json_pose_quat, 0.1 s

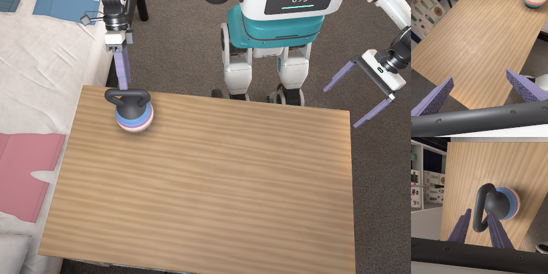R 306 -555 226, 61 -4 -79, -79 10 -61, 40. L 465 89 241, 25 -52 -82, -90 -44 0, 128. Camera 920 -370 1229, -37 4 -93, 11 99 0
{"right": {"position": [0.306, -0.555, 0.226], "rotation": [0.226, -0.631, 0.705, -0.230], "gripper": 0.040}, "left": {"position": [0.465, 0.089, 0.241], "rotation": [0.161, 0.809, -0.505, 0.255], "gripper": 0.128}}

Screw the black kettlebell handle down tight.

{"right": {"position": [0.307, -0.557, 0.226]}}
